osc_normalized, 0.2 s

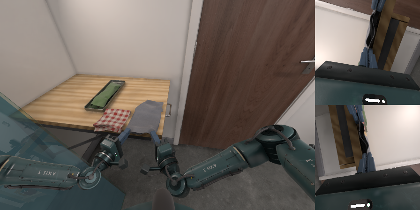R 454 33 835, 91 42 0, 0 0 100, 2. L 467 149 833, 92 -38 0, 0 0 -100, 3. Base. Head 2 38. Camera 116 3 1261, 79 3 -61, 4 -100 0

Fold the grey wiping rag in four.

[0.000, 0.000, 0.000, 0.000, 0.000, 0.000, 0.94, 0.001, -0.004, -0.005, 0.000, 0.000, 0.000, 0.94, 0.000, 0.000, 0.000, 0.000, 0.000]
